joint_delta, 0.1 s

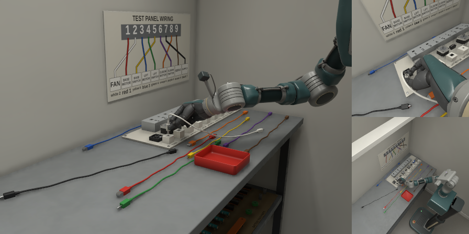R joints 24 30 -56 102 -17 -59 132, 582 -23 68, 54 56 -62, 72 -70 0, 1, tips 15 35 124, 16 57 125, 6 45 63, -10 42 56, -22 42 51. Torso joints 779. Base. Camera 13 854 399, 51 -81 -28, -85 -53 1

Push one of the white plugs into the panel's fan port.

R500499502497499498502499t501513496i502488496m500500500r500500500l501499501 B500500500
